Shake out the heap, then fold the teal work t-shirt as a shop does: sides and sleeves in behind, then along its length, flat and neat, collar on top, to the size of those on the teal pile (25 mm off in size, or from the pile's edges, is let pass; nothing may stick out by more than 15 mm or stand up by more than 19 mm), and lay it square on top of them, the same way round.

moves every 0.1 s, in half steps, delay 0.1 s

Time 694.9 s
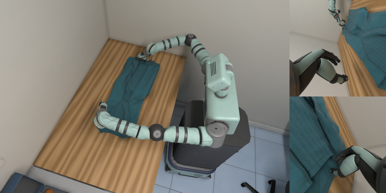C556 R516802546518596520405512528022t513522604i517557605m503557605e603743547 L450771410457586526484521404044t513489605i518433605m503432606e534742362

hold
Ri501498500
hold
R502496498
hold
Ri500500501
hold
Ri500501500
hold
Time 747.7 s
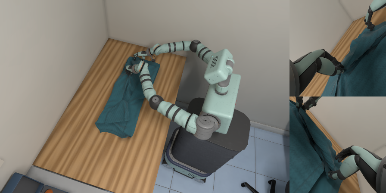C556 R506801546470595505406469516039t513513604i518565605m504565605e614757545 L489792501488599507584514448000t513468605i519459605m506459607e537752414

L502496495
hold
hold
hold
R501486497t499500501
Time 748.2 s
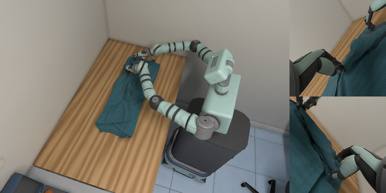C556 R506801546470595505406469516039t513513604i518565605m504565605e614757545 L489792501488599507584514448000t513468605i519459605m506459607e536752414

R501474497
R501470497
R503470497t500501500
R503470497 L503496497
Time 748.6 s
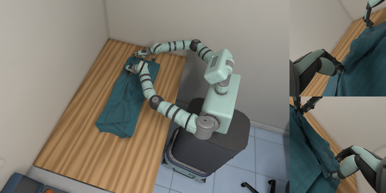C556 R506796546470595505406469516040t512513605i518565605m504565605e615754546 L489792501488599507584514448000t513468605i519459605m506459607e536752414

R499470498499498498500t501500499i500501500m500501500
R492472501500494489500
R486476504500488480500t500499500i500501500
R481478502500484476500t500499500i500501500
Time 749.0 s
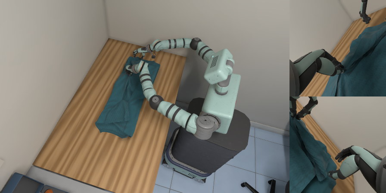C556 R505791547475597504404475513040t513513604i518566605m504566605e611749545 L489792501488599507584514448000t513468605i519459605m506459607e537752414

R479476502500484474500t500498500i500501500m500501500
R482474503500484474500t500499500i500501500
R482476503499482477500t500499500i500501500m500501500
R482476503499484477500i500501500
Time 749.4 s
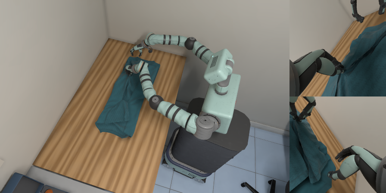C556 R500787548494600502400494500042t512512604i518567605m504567605e597745537 L489792501488599507584514448000t513468605i519459605m506459607e536752414

R483478501501486478500
R492486497501490487500
hold
hold
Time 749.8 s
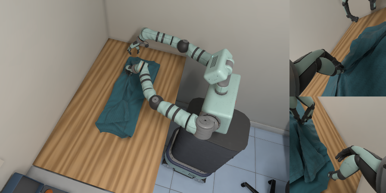C556 R497784548507600500401507490043t512512605i518567605m504567605e586742526 L489792501488599507584514448000t513468605i519459605m506459607e537752414

hold
hold
hold
R506496493
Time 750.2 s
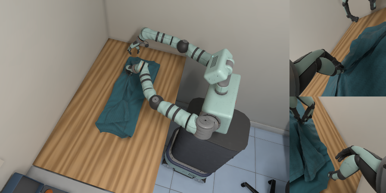C556 R498784549507600501401507491043t512512605i518567605m504567605e586742527 L489792501488599507584514448000t513468605i519459605m506459607e537752414

R508496492
hold
hold
hold
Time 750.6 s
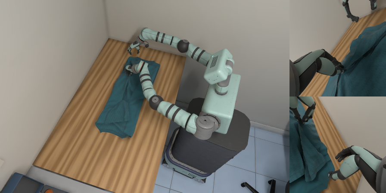C556 R498784548507600501401507491043t512512605i518567605m504567605e587742528 L489792501488599507584514448000t513468605i519459605m506459607e537752414

hold
R494496476
R484496457
R480496450
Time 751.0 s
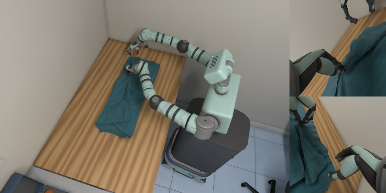C556 R496784544507600501401507491043t512512605i518567605m504567605e586742526 L489792501488599507584514448000t513468605i519459605m506459607e537752414

R481494451
R489494470
hold
R505496496
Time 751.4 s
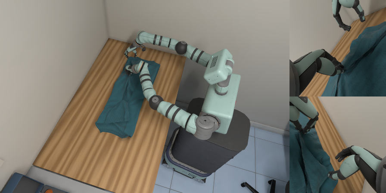C556 R492784538507600501401507491043t512512605i518567605m504567605e583742523 L489792501488599507584514448000t513468605i519459605m506459607e537752414

hold
hold
hold
R506510498504506498500t500503500i500498500m500499500
R505524502505512496500t501509499i500495499m500497499
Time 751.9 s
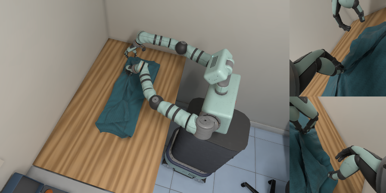C556 R492784538507600501401507491043t512512605i518567605m504567605e583742523 L489792501488599507584514448000t513468605i519459605m506459607e537752414

R503528503505514496500t500501500i500499500m500499500
R503526501506516498500t500506499i500496500m500497500
R504526500506516498500t500501500i500499500m500499500
R505526502504514498500i500499500
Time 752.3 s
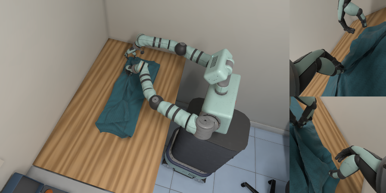C556 R492791540510599504401510503034t513517604i518563605m504565605e583745522 L489792501488599507584514448000t513468605i519459605m506459607e537752414

R504520498t500509499i500494500m500497500
R505514496502502499500t500499500i500500501m500500501
R507512495t500507499i500495499m500497500
R507512495t500496501i500501500m500499500
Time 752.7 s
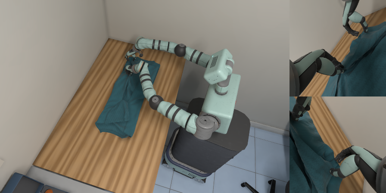C556 R492796540511599505401511508029t513521604i518561606m504563605e582747521 L489792501488599507584514448000t513468605i519459605m506459607e537752414

R507512497t500496501i500501500
R507510497
R507504495
Rt500499500
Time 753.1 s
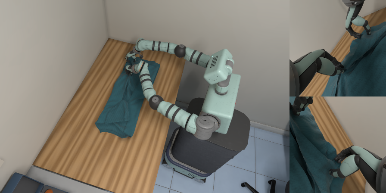C556 R492799541511599505401511508031t513518605i518561605m504562605e583748522 L489792501488599507584514448000t513468605i519459605m506459607e537752414

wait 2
R505496496
Rt500502500i500499500m500498500
R507496495t500507499i500496500
R509496496t501514497i500491498m500496499
R509496496t502521494i499487496m500494498
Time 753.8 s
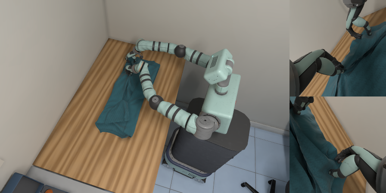C556 R493800540511599505401511508026t513521604i518559605m504560605e583749523 L489792501488599507584514448000t513468605i519459605m506459607e537752414

R509496496i499488496m500493498
R508496494t501511496i500493498
R508496494i500496500m500496500
R509496496m500497500
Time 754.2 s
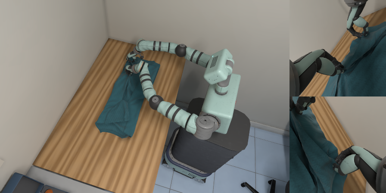C556 R494800540511599505401511508002t514536600i517549602m504553603e585749524 L489792501488599507584514448000t513468605i519459605m506459607e537752414

Rt500506498i500494499m500497500e499496498
R507496497t500506499 Le499494503
R507494495501500502500t500507498i500493498m500497500
R507492497
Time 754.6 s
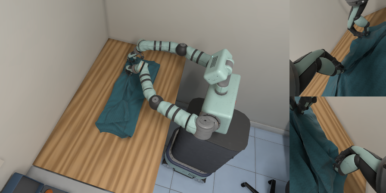C556 R495800540511599505401511508000t514536601i518548604m504551603e585748526 L489792501488599507584514448000t513468605i519459605m506459607e536752414

R507492497499500503500t500508497i499492497m500497499
R505494496499500503500t501509497i499491497m500497499
R506494498502500504500
Rt501510496i500490497
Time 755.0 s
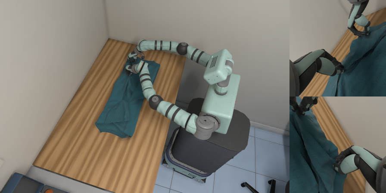C556 R495799540509599505401509508000t514537601i517549604m504548603e588748528 L489792501488599507584514448000t513468605i519459605m506459607e536752414

R505494496499500503500t501511495i500489496m500497499
R505494496499500503500
R507494497501500502500i499489496
R507494497501500502500
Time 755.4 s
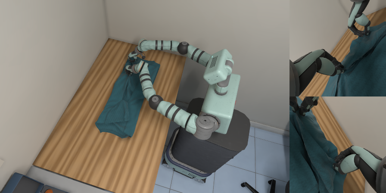C556 R495799540507600505401507508000t514537602i518548605m504547603e589748529 L489792501488599507584514448000t513468605i519459605m506459607e536752414

R505494496
R503494497501500502500t501512495
Ri499489495
Rm500497499
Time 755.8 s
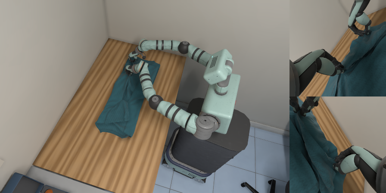C556 R496799540506600505400505508000t513537602i518548605m504547603e590748531 L489792501488599507584514448000t513468605i519459605m506459607e536752414

Ri499488495
hold
Rm500497499
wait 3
Rt502512495
hold
hold
R503490497501500502500
R503484497500500504500i500487495
R503482497501500506500
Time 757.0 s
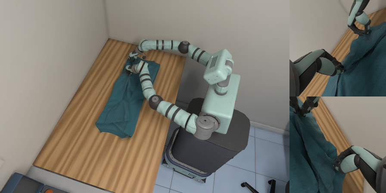C556 R496797540504600505400504508000t513538602i517549605m503547604e591747531 L489792501488599507584514448000t513468605i519459605m506459607e536752414

R503482497501500506500
R502482495500500504500m500496499
R502482495500500504500
R505482496501500506500
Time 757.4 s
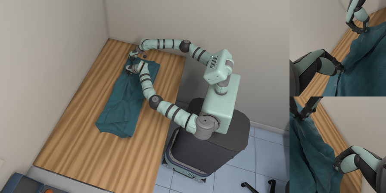C556 R496794540500600505400500508000t513537602i517548605m503546604e593746533 L489792501488599507584514448000t513468605i519459605m506459607e536752414

R505484496501500506500t502513494
R502484495501500506500
R502482495
R503488497501500502500
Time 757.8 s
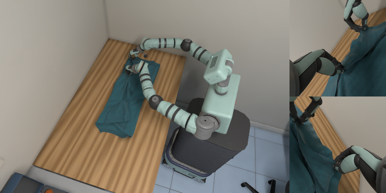C556 R496791540496600506400496508000t513537602i517548605m503546604e595745535 L489792501488599507584514448000t513468605i519459605m506459607e536752414

hold
hold
L500502496503500501500
L498508496504500505500
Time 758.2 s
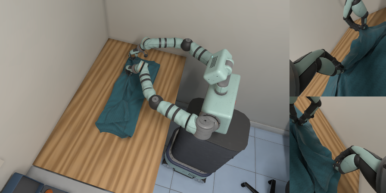C556 R496791540496600506400495508000t513537602i517548605m503546604e595745535 L489792501488599507584514448000t513468605i519459605m506459607e536752413

L498512496502500506500
L499512498502500506500
L499510498504500505500
L498510496504500505500
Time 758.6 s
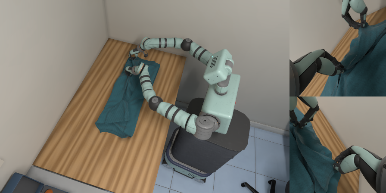C556 R496791540496600506400496508000t513537602i517548605m503546604e595745535 L488795502484598510584519449000t513468605i519459605m506459607e536754413

Lt501483493i498508496m498505496
Lt500497498i499494501m498495498
Lt500507499i500488500m498488499
Lt500509499i500486500m498488498
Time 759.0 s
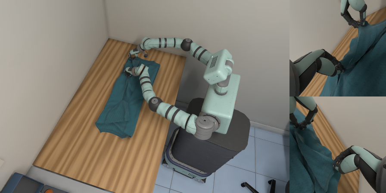C556 R496791540496600506400496508000t513537602i517548605m503546604e595745535 L488796502482598511583521449001t512468604i518454606m504454605e536755412

Lt500510500i500489499m499490499
Lt500505500i499496500m499496500
Lt500501500m500499501
Lt500503500i500498500m500497500
Lt500508500i500492500m500491500
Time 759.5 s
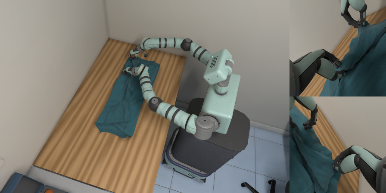C556 R496791540496600506400496508000t513537602i517548605m503546604e595745535 L488796502482598511583521449019t513476604i517445605m503445605e536755412

Lm500492500
hold
hold
hold
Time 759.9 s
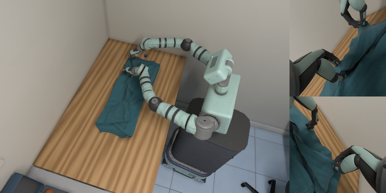C556 R496791540496600506400496508000t513537602i517548605m503546604e595745535 L488796502482598511583521449034t512484604i517437605m503437605e536755412

hold
hold
Lt500501500m500499500
hold
Li500499500
hold
Lt500501500
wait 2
L504484494501502502500
L505472491502502504500
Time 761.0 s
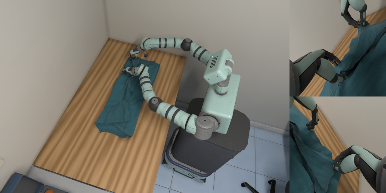C556 R496791540496600506400496508000t513537602i517548605m503546604e595745535 L488795502482598511583521448037t512485604i518436605m503436605e535755412

L506466489504502505500
L509466490504504505500
L506466489502504504500
L504466489502504504500
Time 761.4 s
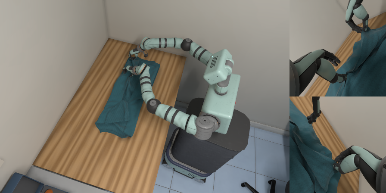C556 R496791540496600506400496508000t513537602i517548605m503546604e595745535 L489789500479597513581525447037t512485604i518436605m503436605e532753408

L507466491503504503500
L507470491503502503500
L503480492
L503490497
